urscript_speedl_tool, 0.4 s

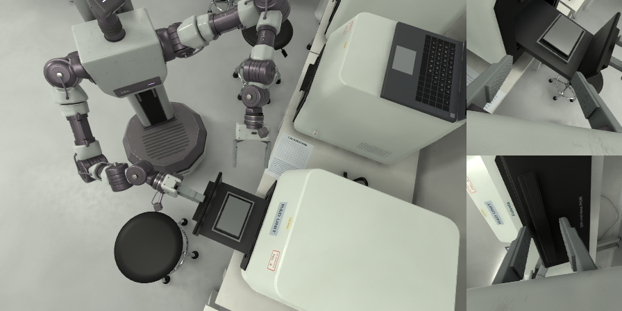R -63 858 163, 92 14 -38, -13 99 4, 47. L 96 827 284, -3 61 -79, -100 -4 1, 98. Camera 1751, 4 93 35, 100 -4 0

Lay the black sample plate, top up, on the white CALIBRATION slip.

speedl(in_tool([0.015, 0.006, -0.093, -0.01, -0.01, 0.00]), a=5) # right
rq_move(44) # right
speedl(in_tool([0.136, 0.060, 0.204, -0.45, -0.16, 0.46]), a=5) # left
rq_move(16) # left
